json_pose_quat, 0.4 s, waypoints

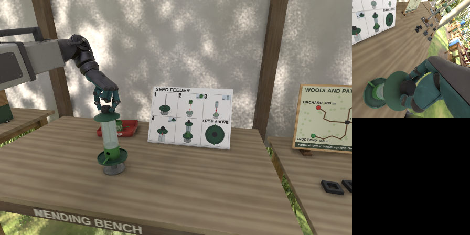R 488 -370 270, -10 15 -98, -38 -92 -10, 33, tips 15 20 122, 24 68 124, 6 68 122, -7 28 65, -17 31 56. Base. Camera -261 -473 507, 91 -20 -36, -21 -98 -1
{"arm": {"position": [0.488, -0.370, 0.270], "rotation": [0.066, -0.978, 0.189, 0.061], "gripper": 0.033, "thumb": [0.015, 0.020, 0.122], "index": [0.024, 0.068, 0.124], "middle": [0.006, 0.068, 0.122], "ring": [-0.007, 0.028, 0.065], "little": [-0.017, 0.031, 0.056]}, "base": [0.000, 0.000, 0.000]}

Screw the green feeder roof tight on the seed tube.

{"arm": {"position": [0.491, -0.369, 0.271], "rotation": [0.035, -0.958, -0.273, 0.080], "gripper": 0.044, "thumb": [0.015, 0.017, 0.122], "index": [0.024, 0.077, 0.123], "middle": [0.006, 0.077, 0.123], "ring": [-0.008, 0.030, 0.073], "little": [-0.018, 0.031, 0.066]}}
